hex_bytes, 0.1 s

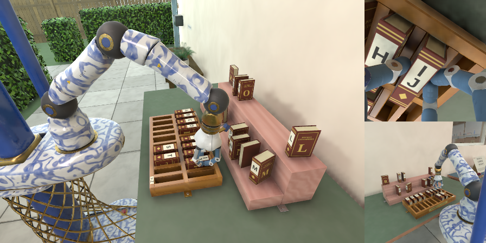R 44 501 502, -14 99 7, 15 9 -98, 20, tips 0 -27 146, 6 12 141, -7 11 141. Base. Camera 1430, -4 55 84, 100 7 0

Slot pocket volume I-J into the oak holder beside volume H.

800800800800800800DD7800800800800800800800800800800800800
